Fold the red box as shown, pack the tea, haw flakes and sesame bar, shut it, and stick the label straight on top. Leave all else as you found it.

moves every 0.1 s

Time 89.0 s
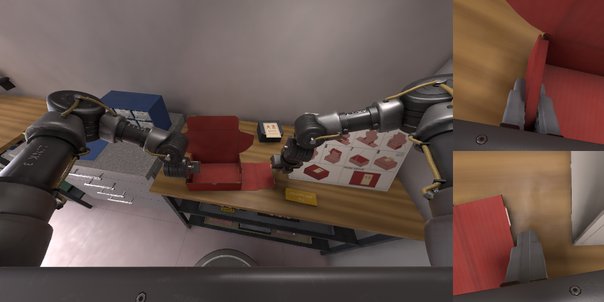C550 R560644347500596527600500501000e610542321 L459647351499584555600500501009e409555326 E500550

R493529507500499500500
R492527505
R493512502
R494501500
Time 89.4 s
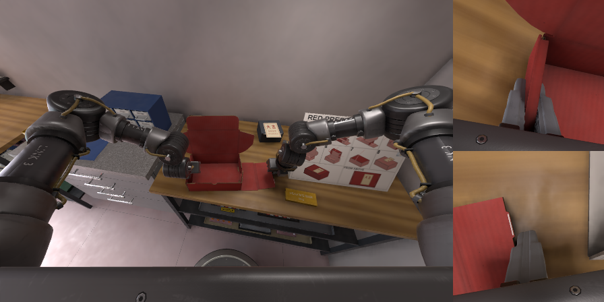C550 R557653348500596527600500502000e607549322 L459647350499584555600500501009e409555326 E500550

R494497500500500501500
R493492501500500505500
R492486501500500510500
R488482500500500516500
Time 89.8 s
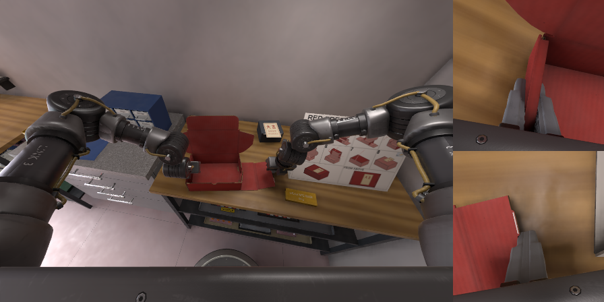C550 R556651349496596527600504502000e610548321 L459647351499584555600500502009e409555326 E500550

R482480499500500519500
R477480499500500519500
R473482500499500518500e517502488
R472487501499500518500e515506490
